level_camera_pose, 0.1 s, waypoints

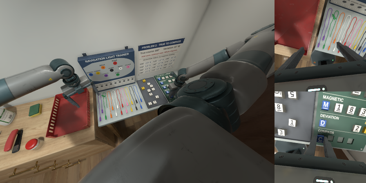R 311 697 454, 0 100 1, 95 0 31, 25. L -327 527 313, 0 100 0, 74 0 67, 128. Base. Camera 749, 0 81 58, 100 0 0
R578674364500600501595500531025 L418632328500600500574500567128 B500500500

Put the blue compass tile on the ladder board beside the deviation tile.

R578675364500600501595500533000
